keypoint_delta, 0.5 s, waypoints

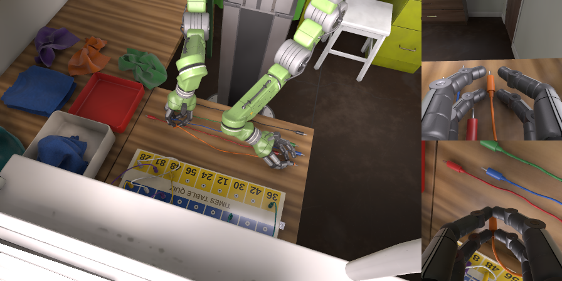R -108 857 553, -26 96 -9, 95 27 12, 0, tips 18 -5 147, 18 7 147, -18 11 147, -18 -7 147. L 298 914 425, 82 47 -33, -37 0 -93, 15, tips 18 15 147, 18 -15 147, -18 -15 146, -18 15 146. Base. Camera 942, 2 88 48, 100 -2 0

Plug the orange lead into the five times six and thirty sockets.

R500500500t500505498i500493497m500492497r500506497 L501501501503501511495501489t500493500i500506500m500504500r500496500 B500500500
